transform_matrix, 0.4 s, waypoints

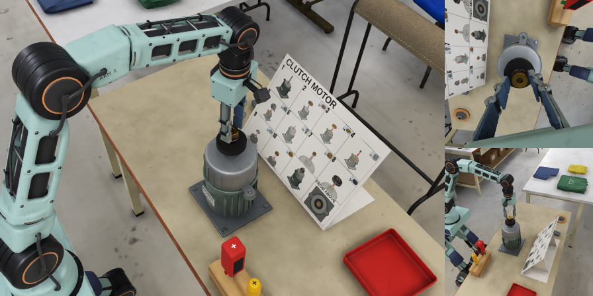R 538 61 320, -1 0 -100, -91 -42 0, 42. Base. Camera 141 -515 1130, 33 52 -79, 84 -54 0
matrix: 0.419 -0.908 -0.006 0.538 -0.908 -0.419 0.004 0.061 -0.007 0.004 -1.000 0.320; gripper: 0.042
base: 0.000 0.000 0.000

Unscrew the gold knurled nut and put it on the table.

matrix: -0.449 -0.894 -0.002 0.537 -0.894 0.449 0.009 0.061 -0.007 0.006 -1.000 0.319
